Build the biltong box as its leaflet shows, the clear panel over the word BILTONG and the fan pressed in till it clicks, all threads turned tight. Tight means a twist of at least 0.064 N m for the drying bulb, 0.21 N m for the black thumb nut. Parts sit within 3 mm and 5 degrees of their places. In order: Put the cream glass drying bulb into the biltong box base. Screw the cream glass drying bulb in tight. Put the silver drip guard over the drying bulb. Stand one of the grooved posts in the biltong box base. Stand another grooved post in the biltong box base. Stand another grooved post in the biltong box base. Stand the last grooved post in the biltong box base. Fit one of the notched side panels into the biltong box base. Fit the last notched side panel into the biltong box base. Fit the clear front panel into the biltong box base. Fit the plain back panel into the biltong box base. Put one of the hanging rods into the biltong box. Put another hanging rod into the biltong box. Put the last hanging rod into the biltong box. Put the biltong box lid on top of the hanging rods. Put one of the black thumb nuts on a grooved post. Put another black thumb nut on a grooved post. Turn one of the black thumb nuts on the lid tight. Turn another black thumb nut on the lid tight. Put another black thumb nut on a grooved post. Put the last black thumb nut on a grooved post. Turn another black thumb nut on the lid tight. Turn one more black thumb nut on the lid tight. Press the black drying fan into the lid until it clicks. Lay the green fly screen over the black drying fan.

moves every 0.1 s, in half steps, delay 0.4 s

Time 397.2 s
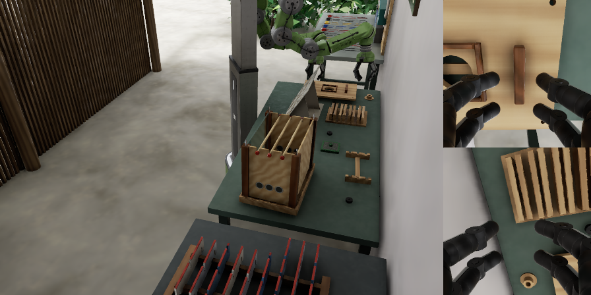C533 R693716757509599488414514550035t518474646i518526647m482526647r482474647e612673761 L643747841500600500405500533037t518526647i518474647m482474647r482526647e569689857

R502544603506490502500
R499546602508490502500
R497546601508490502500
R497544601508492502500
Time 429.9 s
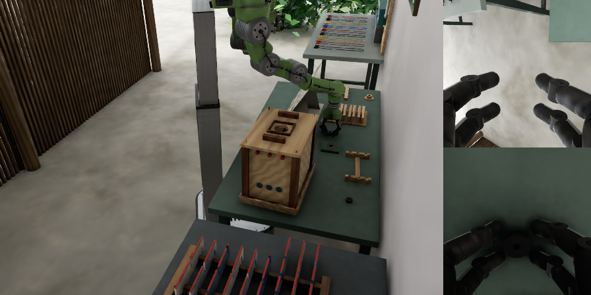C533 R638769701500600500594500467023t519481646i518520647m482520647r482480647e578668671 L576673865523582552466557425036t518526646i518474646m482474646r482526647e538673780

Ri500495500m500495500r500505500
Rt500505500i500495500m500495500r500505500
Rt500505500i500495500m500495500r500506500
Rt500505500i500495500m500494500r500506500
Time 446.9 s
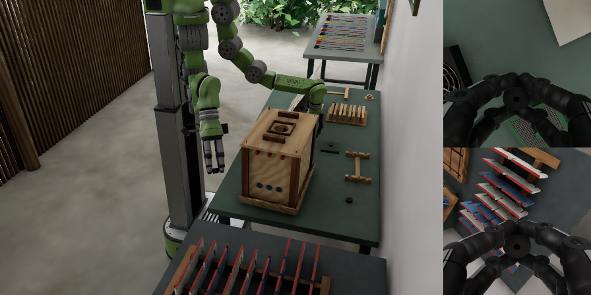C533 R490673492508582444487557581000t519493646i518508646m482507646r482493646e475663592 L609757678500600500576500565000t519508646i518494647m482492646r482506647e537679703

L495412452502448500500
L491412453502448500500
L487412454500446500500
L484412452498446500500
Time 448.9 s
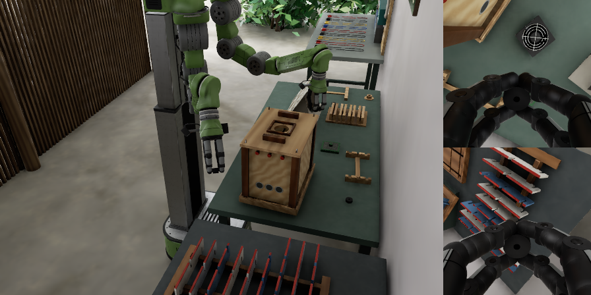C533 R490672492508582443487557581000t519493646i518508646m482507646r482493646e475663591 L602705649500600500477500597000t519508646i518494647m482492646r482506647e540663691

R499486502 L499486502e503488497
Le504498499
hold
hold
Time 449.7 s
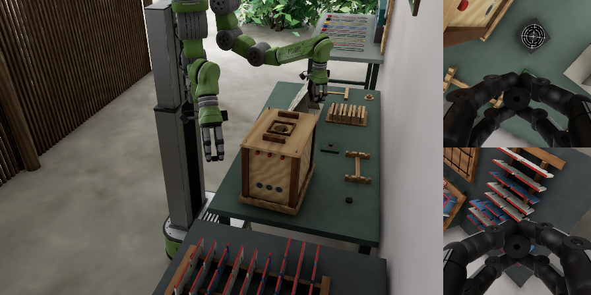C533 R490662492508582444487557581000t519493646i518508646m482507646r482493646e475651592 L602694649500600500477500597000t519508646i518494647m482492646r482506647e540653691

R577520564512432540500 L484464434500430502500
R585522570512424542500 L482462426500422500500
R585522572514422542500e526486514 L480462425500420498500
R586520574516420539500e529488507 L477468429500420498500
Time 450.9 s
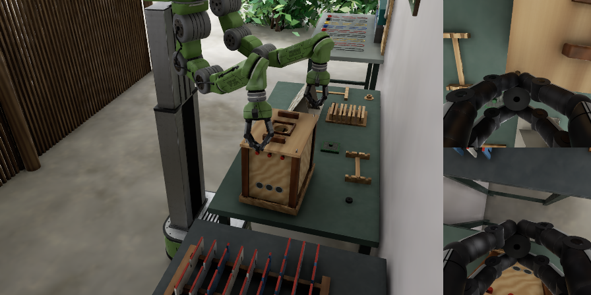C533 R529673523504596472400506506000t519493646i518508646m482507646r482493646e486644599 L594685620500600501404499527000t519508646i518494647m482492646r482506647e544650673

R582522569519414510500
R569528557515430504500
R552536543513448501500
R527542526508470500500
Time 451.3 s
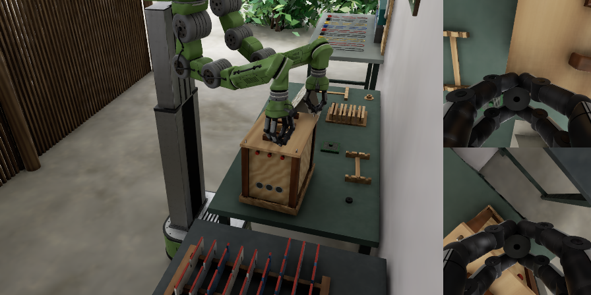C533 R547678538502599487415494447000t519493646i518508646m482507646r482493646e493638599 L594690620500600500403500524000t519508646i518494647m482492646r482506647e543654673

R512538514504486499500
R501524506
hold
hold
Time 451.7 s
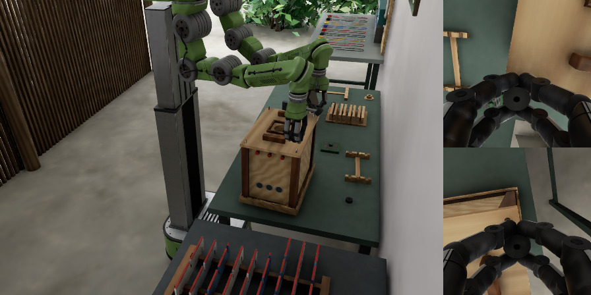C533 R562684550500600499452499412000t519493646i518508646m482507646r482493646e502635598 L594690620500600500403500524000t519508646i518494647m482492646r482506647e543654673

hold
hold
hold
L499498504
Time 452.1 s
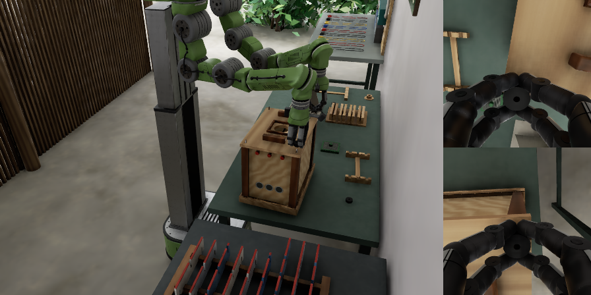C533 R564690551500600501458500409000t519493646i518508646m482507646r482493646e503638598 L593690620500600500403500524000t519508646i518494647m482492646r482506647e543654673

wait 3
R499506504 L497504505
R499514504 L497512505
R499518502 L497516503
R499516502 L499514502
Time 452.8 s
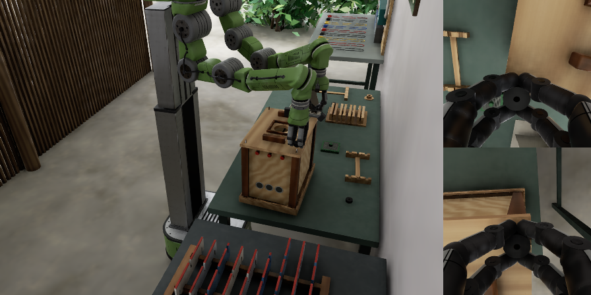C533 R564690551500600501458501409000t519493646i518508646m482507646r482493646e502638598 L594690620500600500403500524000t519508646i518494647m482492646r482506647e543654673

R499514502 L499512502
R499514502 L497512505
hold
L499502504
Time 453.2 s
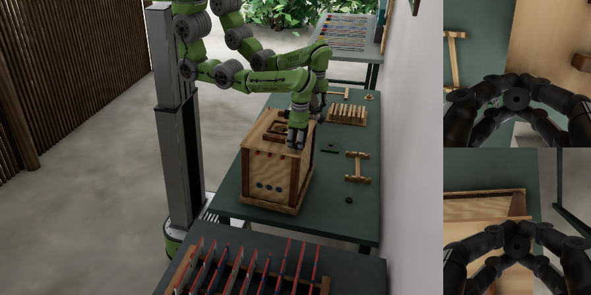C533 R564693551500600501458501409000t519493646i518508646m482507646r482493646e502639598 L593693620500600500403500524000t519508646i518494647m482492646r482506647e543655673

R497498505
hold
R497498505500506500500t499503499i500494498m500494498r500506498 L497498505500508500500t500496499i500508497m500507498r500492497
R497498505500544500500t499505498i500491496m500492496r500509496 L497498505500544500500t500495498i500511495m500510496r500489495
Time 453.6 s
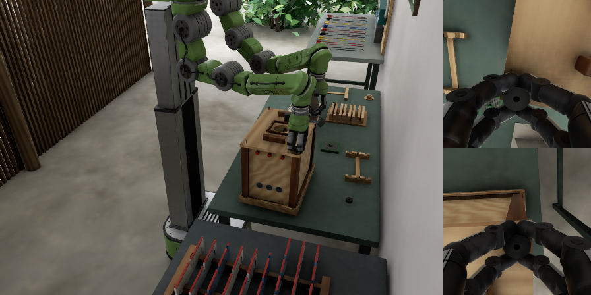C533 R564695551500600501458501409000t519493646i518508646m482507646r482493646e502641598 L593695620500600500403500524000t519508646i518494647m482492646r482506647e543657674

R497500505500586500500m500491496 L499498504500586500500t500494498
R497500505498610500500t500506498i500491496 L497498505500610500500t500496498i500510495m500508496r500490495
R497498505500616500500 L497498505500614500500t500495498i500511496m500508497r500490496
R497498505500616500500 L497498505500614500500i500512495
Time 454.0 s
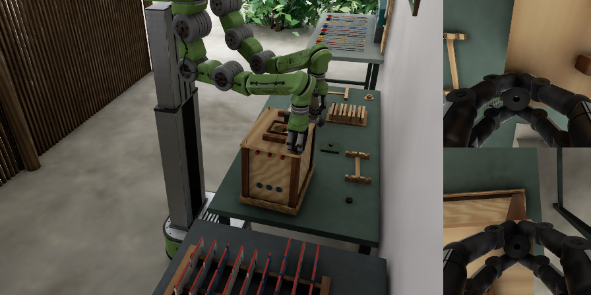C533 R564695551500600501454501411000t519493646i518507646m482507646r482493646e502641598 L593695620500600500404500529000t519507646i518494647m482493646r482506647e543657674

R497498505500616500500 L497498505500614500500m500508496r500490496
R499498504500614500500 L497498505500614500500t499495498
R499498504500614500500 L497498505500614500500m500509496r500490495
R497498505500614500500 L497498503500614500500
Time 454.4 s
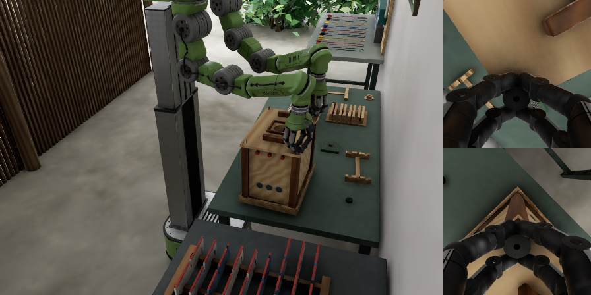C533 R564695551501600500405501468000t519493646i518507646m482507646r482494646e502644598 L594695620500600500451500587000t519507646i518494647m482494646r482504646e542655674

R497498505500614500500 L497498503500614500500
R499498502500616500500 L497498505500614500500
R499498502500614502500t499506497m500490496r500509496 L497498505500612500500
R497498503500614502500 L495498505500612500500
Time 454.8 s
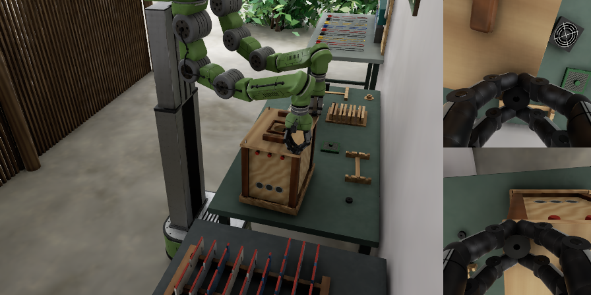C533 R564695551500600500411500546000t519493646i518506646m482507646r482494646e503649597 L594695620500600500529500596000t519507646i518494647m482494646r482503646e542653674

R497500503500614500500 L495498505500614500500
R497498503500616500500 L497498505500614500500
R497498505500614500500e507510494 L497498505500614500500t500494497
R497498503500614500500e505502497 L497498505500614500500e502488500
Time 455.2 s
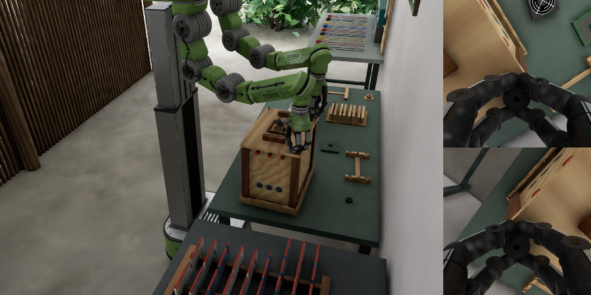C533 R564696551500600500473500596000t519493646i518506646m482507646r482494646e504653597 L594695620500600500589500546000t519507646i518494647m482495646r482503646e542650675

R497498505500614500500 L498498507498614500500
R497500505500614500500 L498498507498614500500
R497500505500616500500 L497498505500614500500
R497498505500616500500 L497498505500614498500
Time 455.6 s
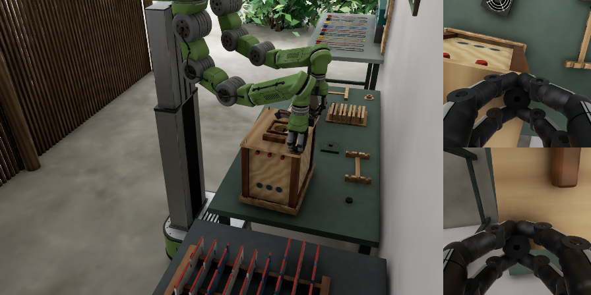C533 R564696551500600500552500586000t519493646i518506646m482507646r482494646e505656596 L593695620500600501594500467000t519507646i518495647m482495646r482504647e541647675

R497498505500614500500 L497498505500614500500
R497498505500614500500 L497498505500614500500
R497500505500614500500m500490496 L499498504500614500500
R497498505502614500500 L497498503498614500500
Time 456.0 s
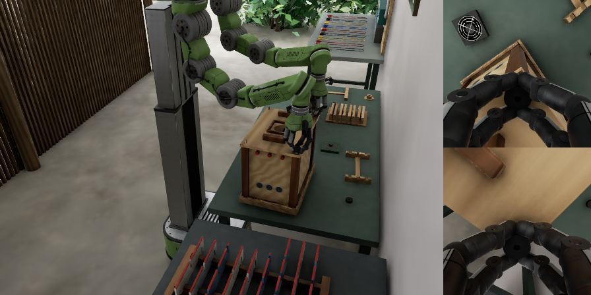C533 R564696551500600500598500521000t519493646i518506646m482507646r482494646e505658596 L593695620500600501542500409000t519507646i518495647m482496646r482504647e541645676

R497498505502614500500 L497498503498614500500
R497500505500614500500 L497498503500614500500
R497498505500608500500 L497498505500606500500
R497498505500570500500t500502499i500496498m500494497r500504498 L497498505500570500500t499499499i500505497m500503498r500495497
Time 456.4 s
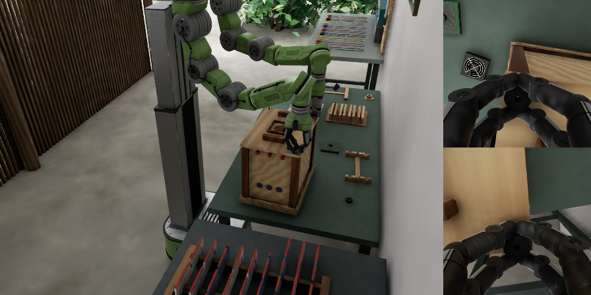C533 R564696551500600500583500444000t519493646i518506646m482507646r482494646e506661595 L594695620500600500463500407000t519506645i518496646m482496645r482504646e540641676

R497498505500528500500t500497500i500503500m500502499r500497500 Lt499504501i500496499m500495500r500504499
Rt499493501i500508501m500507500r500492501 Lt499508501i500490500m500490501r500510500
Rt499493501i500509501m500507501r500491501 L497498505500500500500t499509501i500490500m500490501r500510500
Rt499493500i500509501m500507501r500491501 Lt499508501i500490501m500490501r500511501
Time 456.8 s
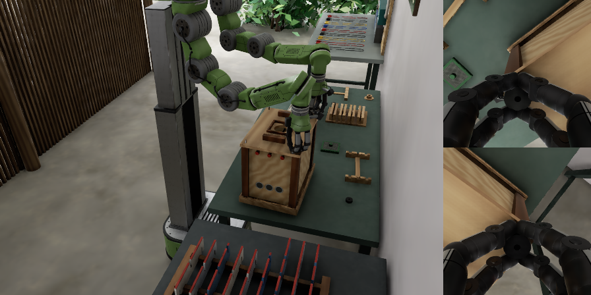C533 R564696551500600500520500402000t519493646i518506646m482507646r482494646e506661595 L594695620500600500409500458000t519506645i518496646m482496646r482504646e540638676

Rt500497500i500506501r500496501 Lt500504501i500492501m500494501r500506501
Rt500499500i500502500m500501500r500499500 Lt500500501m500498501r500502501
R499498502500492500500t500501500i500499500 L499498502500492500500t500499500i500500501m500501500r500499500
R499498502500454500500 L498498500500454500500i500502500
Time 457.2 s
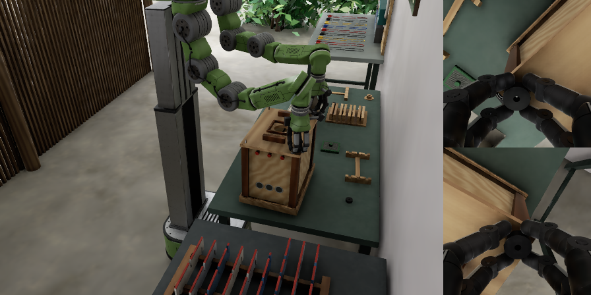C533 R564696551500600500515500401010t518487647i518513646m482513646r482487646e506661595 L593695620500600500407500464010t518514646i518488646m482488646r482512646e540638676

R499498502500412500500r500501500e502496500 L499498502500410500500i500503500e503496497
R499498502500388500500i500499500 L499498502500388500500
R499496502500382498500 L499498504500382500500
R499496502500382500500 L499498502500382500500
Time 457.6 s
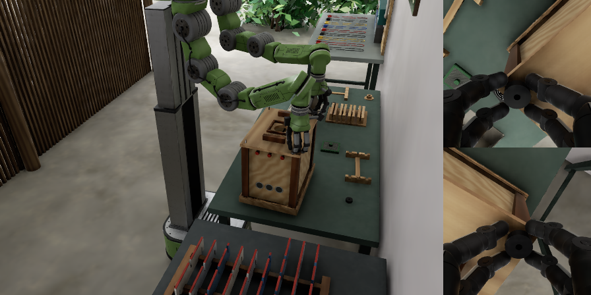C533 R564696551500600500520500402015t518485647i518516647m482515647r482485647e506661595 L593695620500600500409500459016t518515647i518483647m482484647r482516647e540638676

R499496502500384500500 L499498502500384498500
R499498502500384500500 L499500502500384498500
R499498502500384500500 L497500503500384500500
R497498503500384500500 L499498504500382500500
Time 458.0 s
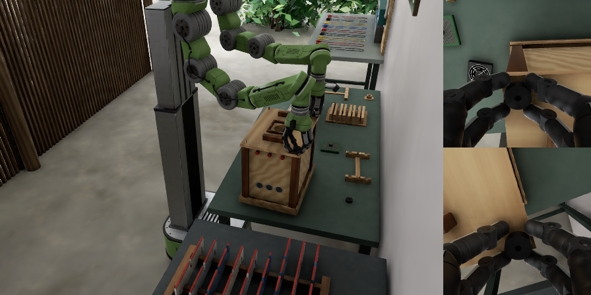C533 R564696551500600500583500445013t518485646i518515646m482515647r482486647e506659595 L593695620500600500464500407013t518515647i518485647m482485646r482515646e540639676

R499496502500382500500 L499498502500382500500
R499496502500384500500 L499498502500384500500
R499496502500384498500 L497498503500384500500
R497498505500384498500 L499498504500384500500
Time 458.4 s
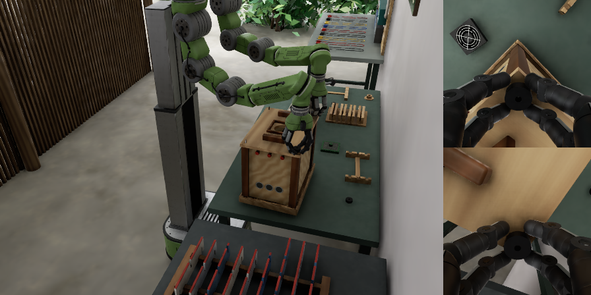C533 R564696551500600500597500524013t518485646i518515646m482515647r482486647e505656596 L593695620500600500545500411013t518515647i518486647m482485646r482515646e541643676

R497498505500382500500 L499498502500382500500
R499498504498382500500 L499498502500382500500
R499498502500384500500 L499500502500384500500
R499498502500384500500 L499498504500384500500
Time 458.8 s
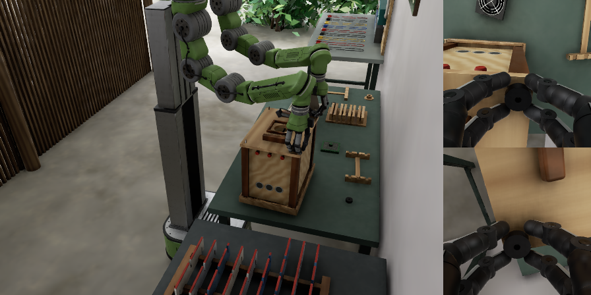C533 R564696551500600500548500588013t518485646i518515646m482515647r482486647e504653596 L593695620500600500596500473013t518515647i518486647m482485646r482515646e541646675

R499496502500384500500 L499498502500382500500
R499496502500382498500 L499498502500382500500
R499496502500382498500 L499498502500384500500
R499498502500382500500 L497498505500384500500
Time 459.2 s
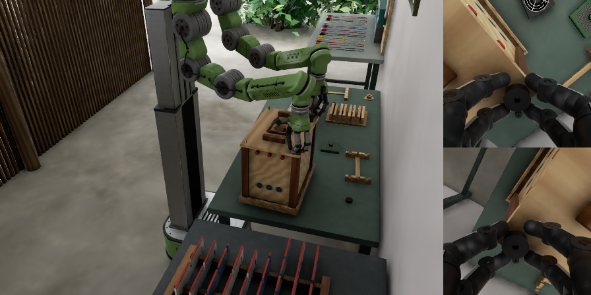C533 R564695551500600500467500594013t518485646i518515646m482515647r482486647e503649597 L593695620500600500585500553013t518515647i518486647m482485646r482515646e542650675

R499498504500384500500 L499498504500382500500
R499498502500384498500 L499498502500382500500
R497498503500384498500 L499498502500384500500
R497496503498384500500e500472500 L497498503500384500500
